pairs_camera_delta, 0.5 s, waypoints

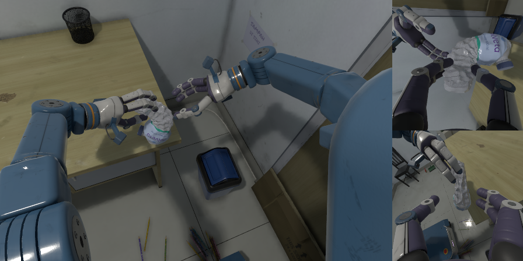R -44 -69 696, -89 37 25, -6 -65 76, 71, tips 0 -44 146, 12 43 146, -12 43 146. L -126 -55 696, 69 -15 71, -53 57 63, 41, tips 0 34 145, 12 -16 147, -12 -32 146. Camera 1500, 9 -53 -85

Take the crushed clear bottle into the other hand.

R: position x=-33 y=+14 z=+14 rotation rx=+10.5 ry=-2.2 rz=+6.8 grip=-24 thumb thumb_x=+0 thumb_y=+12 thumb_z=+0 index index_x=+0 index_y=-12 index_z=+0 middle middle_x=+0 middle_y=-12 middle_z=+0 | L: position x=+0 y=+0 z=+0 grip=-15 thumb thumb_x=+0 thumb_y=-11 thumb_z=-2 index index_x=+0 index_y=+5 index_z=-1 middle middle_x=+0 middle_y=+11 middle_z=-2
